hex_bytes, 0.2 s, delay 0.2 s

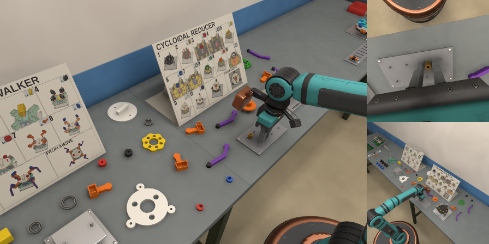R 332 713 696, 0 100 0, -67 0 -75, 22. Base. Camera 741, 5 69 72, 100 -7 0

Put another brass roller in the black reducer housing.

800800800800800800FFF800800800
